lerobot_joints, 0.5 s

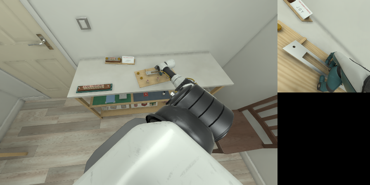R joints 6 47 58 42 -38 10, 394 -660 2, 0 -1 -100, 87 -50 0, 23, tips 16 21 106, 17 73 107, 7 44 63, -10 41 57, -22 41 51. Torso joints 420. Base. Head -43 58. Camera 43 -52 708, 38 -35 -85, -68 -73 0
{"j1.pos": 6.3, "j2.pos": 47.2, "j3.pos": 58.4, "j4.pos": 42.1, "j5.pos": -37.8, "j6.pos": 10.2, "grip.pos": 24, "thumb_x.pos": 16.3, "thumb_y.pos": 20.6, "thumb_z.pos": 106.1, "index_x.pos": 17.1, "index_y.pos": 73.1, "index_z.pos": 106.7, "middle_x.pos": 6.5, "middle_y.pos": 44.4, "middle_z.pos": 63.2, "ring_x.pos": -9.6, "ring_y.pos": 41.5, "ring_z.pos": 56.6, "little_x.pos": -21.8, "little_y.pos": 41.5, "little_z.pos": 51.3, "t1.pos": 420.0, "forward.pos": 0.0, "left.pos": 0.0, "turn_left.pos": 0.0, "pan.pos": -42.8, "tilt.pos": 58.3}

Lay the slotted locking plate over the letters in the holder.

{"j1.pos": 5.0, "j2.pos": 48.2, "j3.pos": 60.6, "j4.pos": 42.1, "j5.pos": -38.5, "j6.pos": 11.9, "grip.pos": 8, "thumb_x.pos": 18.3, "thumb_y.pos": 37.6, "thumb_z.pos": 101.1, "index_x.pos": 19.1, "index_y.pos": 57.2, "index_z.pos": 100.6, "middle_x.pos": 6.6, "middle_y.pos": 44.7, "middle_z.pos": 62.8, "ring_x.pos": -10.6, "ring_y.pos": 42.7, "ring_z.pos": 55.5, "little_x.pos": -21.3, "little_y.pos": 41.0, "little_z.pos": 51.3, "t1.pos": 420.0, "forward.pos": 0.0, "left.pos": 0.0, "turn_left.pos": 0.0, "pan.pos": -42.8, "tilt.pos": 58.3}
